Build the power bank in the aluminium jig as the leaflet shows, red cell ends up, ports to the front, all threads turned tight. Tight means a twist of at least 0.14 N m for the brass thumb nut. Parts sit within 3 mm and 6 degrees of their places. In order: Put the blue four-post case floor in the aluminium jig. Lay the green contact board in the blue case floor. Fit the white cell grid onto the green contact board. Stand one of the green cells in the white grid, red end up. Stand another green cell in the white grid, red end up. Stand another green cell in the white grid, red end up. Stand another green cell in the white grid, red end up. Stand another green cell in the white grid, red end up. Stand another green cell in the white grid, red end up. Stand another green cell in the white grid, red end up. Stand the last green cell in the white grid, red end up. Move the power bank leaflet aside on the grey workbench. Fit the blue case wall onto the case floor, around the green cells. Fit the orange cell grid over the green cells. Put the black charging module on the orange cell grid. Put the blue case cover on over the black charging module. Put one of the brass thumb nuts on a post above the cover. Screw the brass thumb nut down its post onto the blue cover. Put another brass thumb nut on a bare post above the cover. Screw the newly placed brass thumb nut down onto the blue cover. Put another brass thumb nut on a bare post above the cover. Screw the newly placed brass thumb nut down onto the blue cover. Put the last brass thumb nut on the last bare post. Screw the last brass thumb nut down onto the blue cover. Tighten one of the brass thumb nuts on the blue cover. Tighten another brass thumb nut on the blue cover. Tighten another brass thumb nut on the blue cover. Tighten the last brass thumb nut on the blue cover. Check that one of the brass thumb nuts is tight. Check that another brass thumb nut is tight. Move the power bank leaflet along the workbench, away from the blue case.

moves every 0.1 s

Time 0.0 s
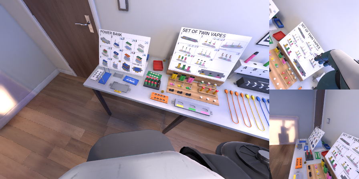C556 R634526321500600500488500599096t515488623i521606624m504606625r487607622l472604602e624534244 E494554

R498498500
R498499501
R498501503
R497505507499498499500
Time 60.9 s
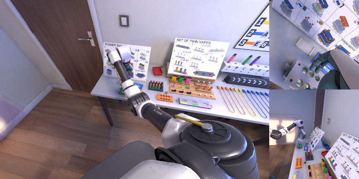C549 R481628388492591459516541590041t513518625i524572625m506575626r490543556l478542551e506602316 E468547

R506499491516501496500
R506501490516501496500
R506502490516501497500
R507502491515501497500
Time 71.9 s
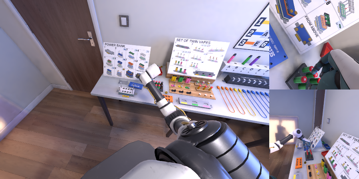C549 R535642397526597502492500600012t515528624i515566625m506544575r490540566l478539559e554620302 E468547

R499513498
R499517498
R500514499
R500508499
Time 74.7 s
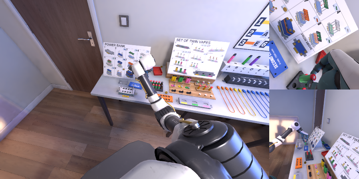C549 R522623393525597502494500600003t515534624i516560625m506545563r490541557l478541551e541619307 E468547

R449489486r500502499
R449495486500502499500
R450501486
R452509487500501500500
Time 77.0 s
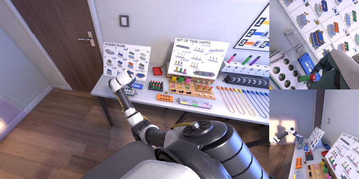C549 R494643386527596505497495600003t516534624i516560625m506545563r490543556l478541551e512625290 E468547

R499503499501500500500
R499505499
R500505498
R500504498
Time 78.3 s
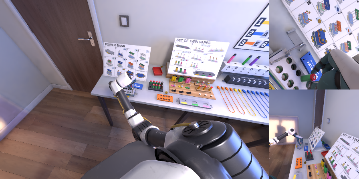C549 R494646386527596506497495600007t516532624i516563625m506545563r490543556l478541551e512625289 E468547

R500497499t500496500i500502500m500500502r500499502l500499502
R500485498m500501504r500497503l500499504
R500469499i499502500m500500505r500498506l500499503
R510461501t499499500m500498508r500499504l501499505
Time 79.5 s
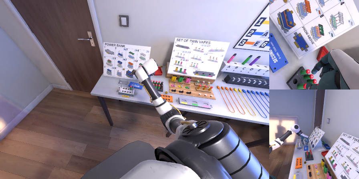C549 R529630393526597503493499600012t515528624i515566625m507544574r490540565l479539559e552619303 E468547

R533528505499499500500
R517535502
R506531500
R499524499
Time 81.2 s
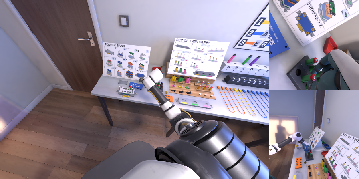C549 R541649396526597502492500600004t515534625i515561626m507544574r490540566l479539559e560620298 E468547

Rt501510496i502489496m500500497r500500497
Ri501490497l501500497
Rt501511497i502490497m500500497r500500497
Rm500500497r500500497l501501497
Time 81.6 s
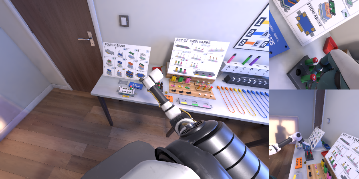C549 R541649396526597502492500600003t515534624i516560625m507544571r490540563l479539557e560620298 E468547

Rm500500497
Rm500500497r500500497l500500498
Rm500500497l500500498
R500497499m500500497r500501497l500500498
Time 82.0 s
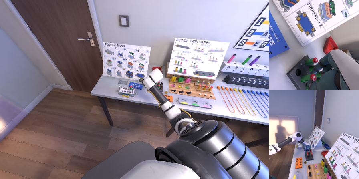C549 R541649396526597502492500600003t515535624i516560625m507544567r490540559l479540553e560620298 E468547

R499487499
R498473499m500500497l500501498
R494459497500499500500r499501498
R489453495500498500500
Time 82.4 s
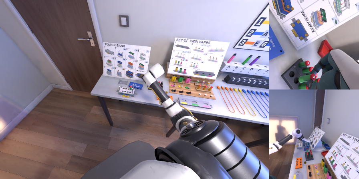C549 R540638395526597502491500600003t515535624i516560625m507544564r490541557l478541551e561618300 E468547

R480454492500496500500
R470460489500495500500m500501499r500502499l500501500
R461470485500494500500
R455479483500493500500
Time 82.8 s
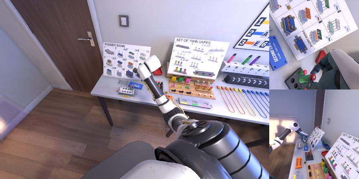C549 R529624391525597504485499599003t515535624i516560625m507545563r490543556l478542551e552618305 E468547

R453489482499492500500
R451494482499492500500
R451498482500492500500
R451499482500492500500
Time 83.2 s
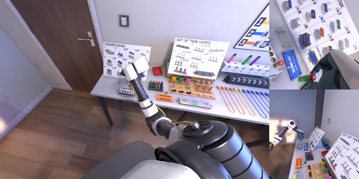C549 R509622384525597507474500597003t515535624i516560625m507545563r490543556l478542551e529623301 E468547

R454505482500492500500
R458514483500493500500
R473529489500496500500
R488540495500498500500
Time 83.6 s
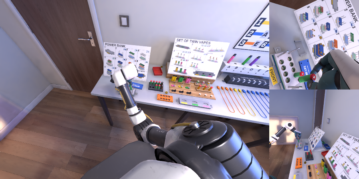C549 R493628379524597509465500594003t515535624i516560625m507545563r490543556l478542551e514625292 E468547

R497541498
R500533498
R500518498
R499506498t502510497
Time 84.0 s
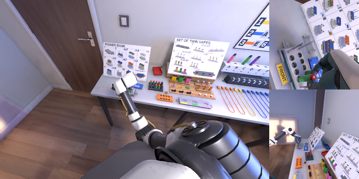C549 R492642378524597509465500594003t515535624i516560625m507545563r490543556l478542551e517628285 E468547

R499499499
hold
hold
hold
hold
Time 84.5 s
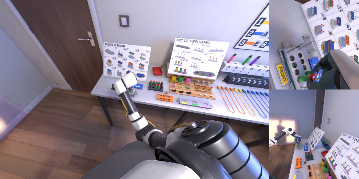C549 R492642378524597509465500594003t516535624i516560625m507545563r490543556l478542551e517628285 E468547

R500498498501500500500
R500498498502500500500
R500499498502500500500
R500499498503500500500
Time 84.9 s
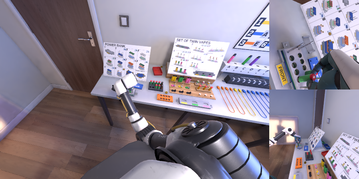C549 R493642378524597511465498593003t516535624i516560625m507545563r490543556l478542551e517629284 E468547

hold
R500499497502500500500
R500498498503500500500
R500499498503500500500
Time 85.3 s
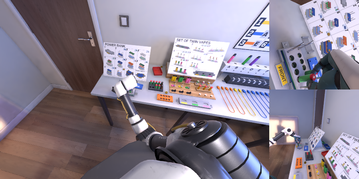C549 R493643378524596515465494593003t516535624i516560625m507545563r490543556l478542551e517629282 E468547

R500501498
R499503498
R499504499
R500504499
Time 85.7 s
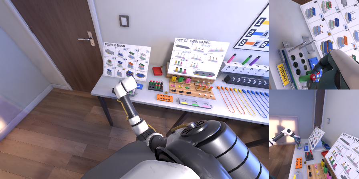C549 R493645378524596515465494593003t516535624i516560625m507545563r490543556l478542551e518630281 E468547

R500504499
R500503498
hold
hold
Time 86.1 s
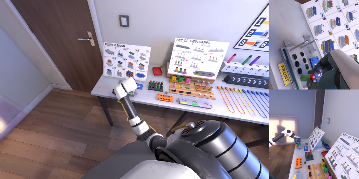C549 R493646378524596515465494593003t516535624i516560625m507545563r490543556l478542551e518630280 E468547

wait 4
R500499499
hold
hold
Rt501509498i501490497
Rt500504499i500496499
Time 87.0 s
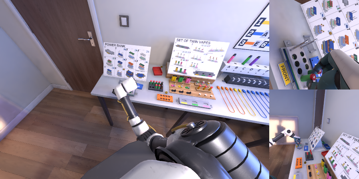C549 R493646378524596515465494593003t516535624i516560625m507545563r490543556l478542551e518630280 E468547

Rt500499500i500501500
Rt500497500i500503500
Rt500497500
hold
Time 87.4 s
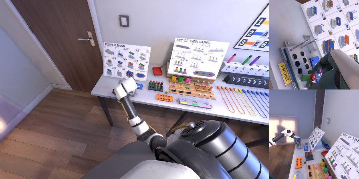C549 R493646378524596515465494593007t516532624i516563625m507545563r490543556l478542551e518630280 E468547

Rt500497500i500501500m500500502r500499502l500499501
R499487499t500497500i500502500m500498506r500496503l500500503
R499471499t500497500m500499505r500499505l500499503
R502457501501502501500i499502500m499499507r500499503l501498506
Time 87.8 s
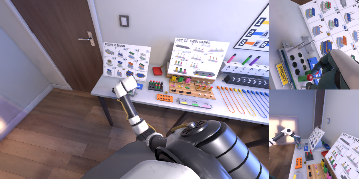C549 R493641378524596515465494593011t515529624i516565625m507544567r490540559l478541553e517630282 E468547

R508451502500505500500m499501504r500501505
R518461505499510500500m499501504r500499505l500500503
R527479508499515500500m500500502r500499505l500500502
R533493510499519500500m500500502r500500502
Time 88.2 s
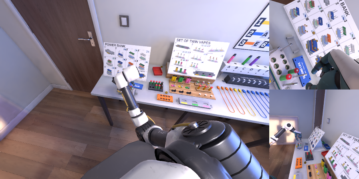C549 R500627380525596512477494597012t515528624i515566625m506544572r490540565l478540558e518626291 E468547

R535497510499520500500r500500501
R535498510499520501500m500500502l501500501
R535498510499520501500
R534498510499519500500
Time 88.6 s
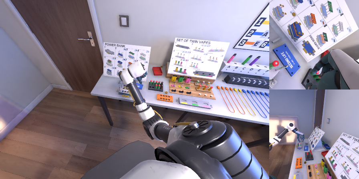C549 R514627384526597503506496600012t515528624i515566625m506544574r490540566l479539559e527624298 E468547

R534498510499520500500
R535498510499520500500
R536498511499520500500
R536497511499520500500
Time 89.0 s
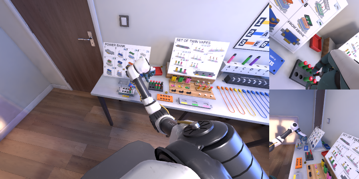C549 R529627389525597494533498594012t515528624i515566625m506544574r490540566l479539560e535620305 E468547

R535498510499520500500
R535500510499520500500
R534505509499519500500
R527519507499515500500
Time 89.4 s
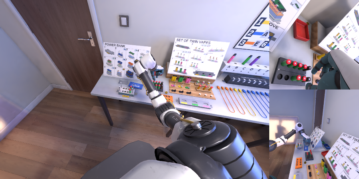C549 R543628393521597485559500581012t515528624i515566625m506544574r490540566l479539560e542615311 E468547

R515537504500508500500
R506542500500503500500
R501534499
R500524499501500500500
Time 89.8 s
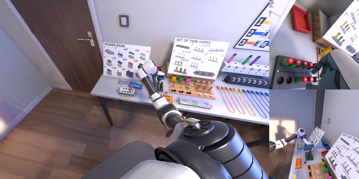C549 R547643394520597483565501576012t515528624i515566625m506544574r490540566l479539560e543617309 E468547

R500519499
R500512498
hold
hold
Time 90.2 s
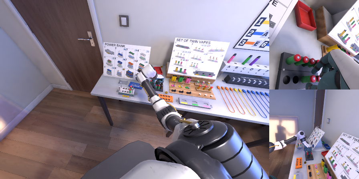C549 R547649394520597483565500576012t515528624i515566625m506544574r490540566l479539560e543618307 E468547

Rt500502500i500498500
Rt500505500i501495500
hold
Rt499504500i500495500
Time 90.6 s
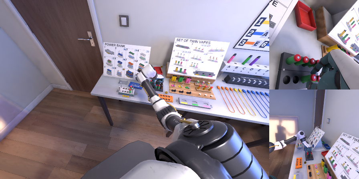C549 R547649394520597483565500576006t515532624i516562625m506544574r490540566l479539560e543618307 E468547

Rt500504500i500495500
Rt500504500i500495500
Rt501503499i501496499
Rt501507497i501493497m500500497r500500498l500500498
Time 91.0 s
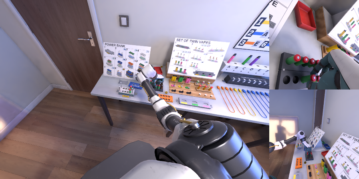C549 R547649394520597483565500576004t515533625i516560626m506544574r490540566l479539560e543618307 E468547

Rt501511496i502489496r500500497
Ri501490496m500500497l501500497
Rt501512497m500500497r500500497
Rm500500497r500500497l501501498
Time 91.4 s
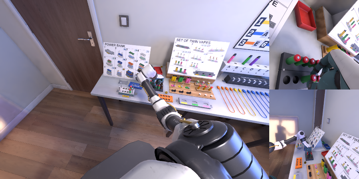C549 R547649394520597483565500576003t515534624i516559625m506544570r490540562l479539556e543618307 E468547

Rm500500497l500500498
Ri502489497m500500497r500500497l500500498
hold
Rt501511497m500500497r500501497l500501498
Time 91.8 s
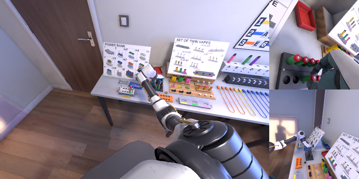C549 R547649394520597483565500576003t515534624i516560626m506544567r490540559l479540554e543618307 E468547

hold
R500497499m500500497r500501498l500501498
hold
hold
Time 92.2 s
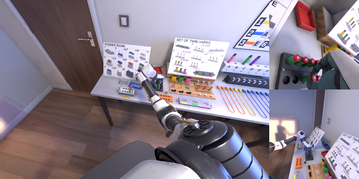C549 R547649395520597483565500576003t515534624i516559626m506544564r490541557l478541552e543618307 E468547

R499498499m500501498r499501499l500501499
hold
R499493499
R499480498r500502499
R497465498500499500500
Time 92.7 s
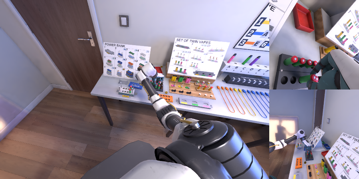C549 R547646394519597483565500576004t515534624i516559626m506546562r490542556l478542551e543618308 E468547

R490453497500498500500
R481450496500496500500
R469455495500492500500
R459464494500489500500
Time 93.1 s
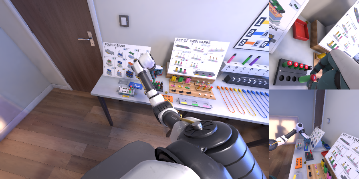C549 R538626393521597485558500581004t515534624i516560626m506546562r490543556l478542551e538615312 E468547

R451476492500487500500
R447487491499487499500
R444494491500486499500
R444497492500486500500
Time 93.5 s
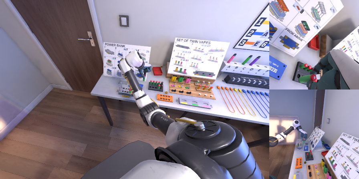C549 R516621390524597490541499591004t515534624i516559626m506546562r490543556l478542551e521615310 E468547

R445498492500486501500
R446500492500486501500
R447505491500486500500
R454515492500488500500
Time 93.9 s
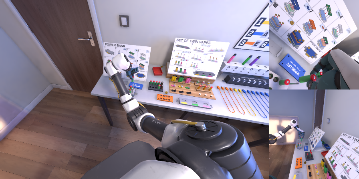C549 R494623388525597494522500597004t515534624i516559626m506546562r490543556l478542551e505614304 E468547

R471532495500492500500
R488544497
R498542498
R500531498
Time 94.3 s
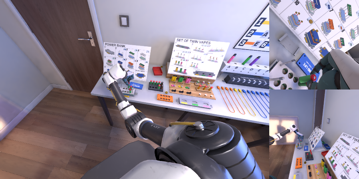C549 R489639387526596495518500598004t515534624i516559626m506546562r490543556l478542551e503618297 E468547

R500515499
hold
hold
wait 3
R499499498501500500500
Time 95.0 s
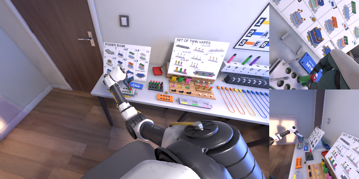C549 R489642387526597495518500598004t515534624i516559626m506546562r490543556l478542551e504619296 E468547

R499499498502500499500
R499499497503500499500
R499499498503500499500
R499499498502500499500
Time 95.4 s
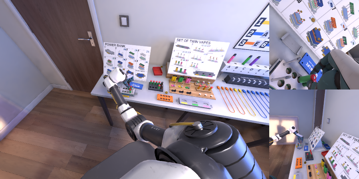C549 R489643387526596498518497598004t515534624i516559626m506546562r490543556l478542551e504620294 E468547

R499499498502500498500
R499499497502500498500
R499500497502500499500
R499501498
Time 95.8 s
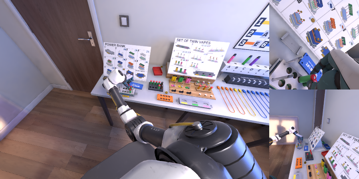C549 R489643387529596501518494598004t515534624i516559626m506546562r490543556l478542551e504620293 E468547

R499503499
R500504499
R500504499
R500504499
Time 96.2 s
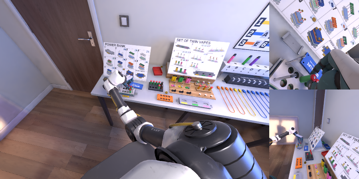C549 R489645387528596501518494598004t515534624i516559626m506546562r490543556l478542551e504621292 E468547

hold
hold
hold
Rt501506498i501495498
Rt501500500i500499500
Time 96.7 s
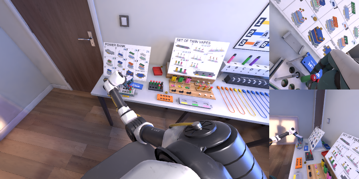C549 R489646387528596501518494598004t515534624i516560626m506546562r490543556l478542551e504621292 E468547

Rt500498500i500502500
Rt500496500i500504500
Ri500503500
Rm500500501
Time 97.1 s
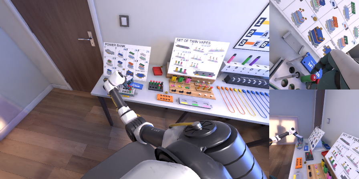C549 R489646387528596501518494598009t515530624i516563626m506545562r490543556l478542551e504621292 E468547

Ri499501500m500500502r500499502l500500503
Rm500500506r500498506l501498505
R501491499t500498500i499502500m500499505r500498504l501497505
R503478499m500498508r500498506l501498504
R511466500501503501500r500499505l500500503
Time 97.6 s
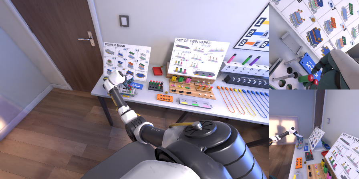C549 R489642387528596501518494598012t515528624i515566626m507544569r490541561l479539556e504620293 E468547

R524462501501506503500m500501503l500500502
R537468503501509505500m500500502l500500502
R547481504501510506500m500500502r500500501
R552491504501511506500
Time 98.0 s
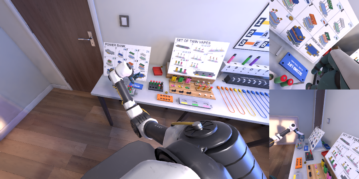C549 R503631388522597500529493595012t515528624i515566626m507543573r490540565l478539559e513621299 E468547

R553495504501512506500
R553497504501512506500
R552498504502512506500
R554498504502512507500
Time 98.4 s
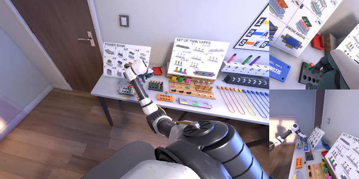C549 R522630390514599498543495590012t515528624i515566626m507543574r490540566l478539559e533621303 E468547

R553498504502512507500
R553498504501512506500
R552501504501512506500
R542511503501510505500
